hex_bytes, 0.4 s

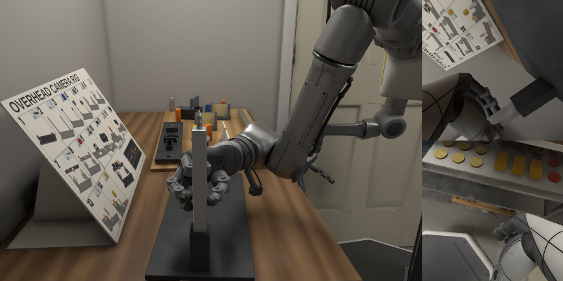R 426 621 1201, 52 78 -35, -81 58 9, 104, tips 9 -10 133, 25 112 135, 7 113 135, -11 113 131. L -19 252 453, -4 1 -100, 100 1 -4, 18, tips 15 -31 134, 25 -65 136, 8 -65 135, -11 -46 60. Base. Camera 1177, 0 33 94, 100 0 0

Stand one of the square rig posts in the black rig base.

8008008008008008000008008008008008008008008008008008008008007FC6828018237FFC317F58428028007BA8038017B080480080480F800800800
